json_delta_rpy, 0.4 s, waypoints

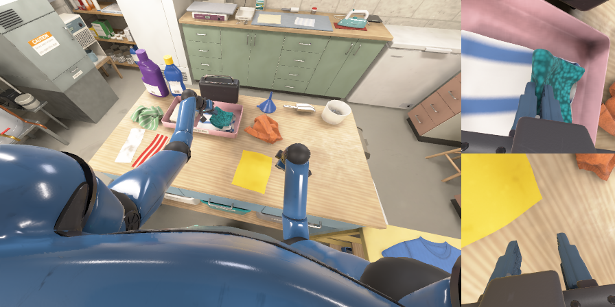R 498 -149 92, 39 0 -92, 85 -38 36, 48. L 767 261 75, 47 -36 -81, 1 -91 41, 9. Base. Camera 98 15 740, 52 11 -85, 21 -98 0

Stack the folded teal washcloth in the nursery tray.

{"right": {"position": {"x": -0.1, "y": -0.1, "z": 0.0}, "rotation": {"roll": -0.1, "pitch": 0.0, "yaw": 0.5}}, "left": {"position": {"x": 0.0, "y": 21.7, "z": -17.9}, "rotation": {"roll": -4.5, "pitch": -0.5, "yaw": -0.4}, "grip": 0.06}, "base": {"forward": 0.0, "left": -0.5, "turn_left": 0.0}}
